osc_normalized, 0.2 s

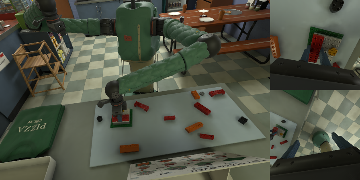R 576 -324 385, 0 0 -100, -52 -85 0, 110. L 817 47 62, 0 -1 -100, -98 -20 0, 30. Base. Camera 1290 279 715, -72 -20 -66, -20 98 -8

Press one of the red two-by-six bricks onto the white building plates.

[0.003, 0.001, -0.001, 0.000, 0.000, 0.000, -1.00, -0.006, -0.008, 0.006, 0.000, 0.000, 0.000, 1.00, 0.000, 0.000, 0.000]
